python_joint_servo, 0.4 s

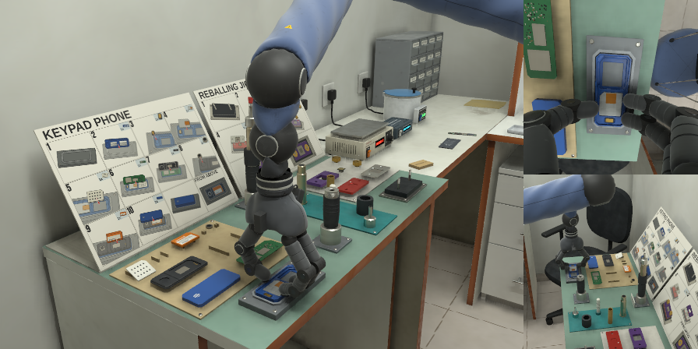R joints 109 23 -118 124 -64 4 19, 585 -40 20, -1 -1 -100, -98 19 0, 32, tips 0 -28 159, 15 27 160, -15 27 160. Torso joints 566. Camera 268 654 508, 41 -84 -35, -90 -43 -3
arm.servo_j([1.911, 0.393, -2.061, 2.164, -1.115, 0.073, 0.333])
arm.gripper.move(0.032)
arm.move_thumb(0.000, -0.028, 0.159)
arm.move_index(0.015, 0.027, 0.160)
arm.move_middle(-0.015, 0.027, 0.160)
torso.move(0.566)

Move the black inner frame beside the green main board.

arm.servo_j([1.937, 0.398, -2.057, 2.164, -1.114, 0.093, 0.357])
arm.gripper.move(0.042)
arm.move_thumb(0.000, -0.033, 0.159)
arm.move_index(0.015, 0.032, 0.160)
arm.move_middle(-0.015, 0.032, 0.160)
